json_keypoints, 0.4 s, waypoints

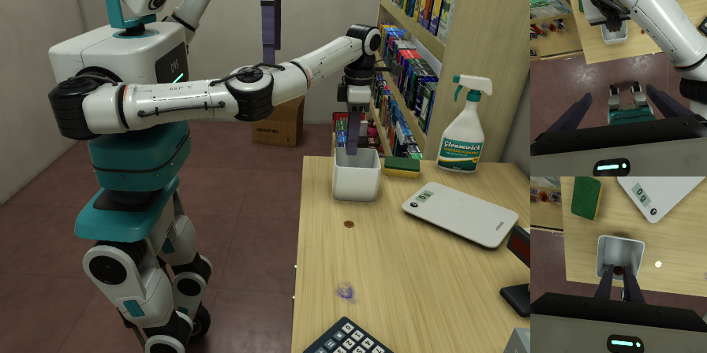R 568 27 129, 0 0 -100, 0 -100 0, 22. L 371 39 359, 0 0 -100, 0 -100 0, 128. Camera 471 -875 573, -11 85 -51, 99 12 -2
{"right": {"points": [568.4, 27.5, 249.4, 568.0, 48.7, 129.4, 567.8, 6.3, 129.4]}, "left": {"points": [370.7, 39.5, 478.7, 370.8, -34.5, 358.7, 370.8, 113.5, 358.7]}}

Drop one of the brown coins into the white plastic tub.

{"right": {"points": [568.7, 29.7, 241.9, 568.4, 40.0, 122.0, 568.4, 20.0, 121.9]}, "left": {"points": [370.6, 39.3, 478.7, 370.8, -34.8, 358.7, 370.8, 113.2, 358.6]}}
